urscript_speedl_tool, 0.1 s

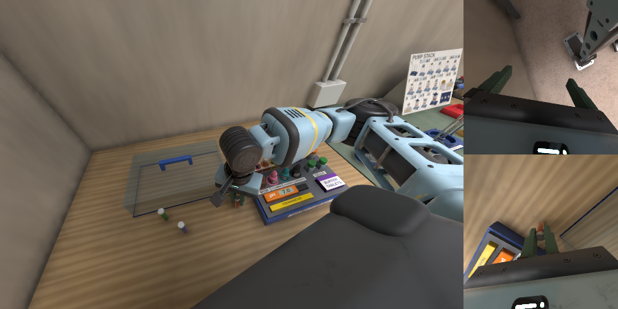R 18 422 226, 1 100 0, -94 1 33, 15. L -193 917 -332, -14 94 30, 96 21 -19, 110. Base. Camera 1267, 0 71 70, 100 0 0

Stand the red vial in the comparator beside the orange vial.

speedl(in_tool([-0.085, -0.025, -0.140, 0.00, 0.00, 0.29]), a=5) # right
rq_move(226) # right
speedl(in_tool([0.000, 0.000, 0.000, 0.00, 0.00, 0.00]), a=5) # left
rq_move(0) # left
set_base([0.000, 0.000, 0.00])
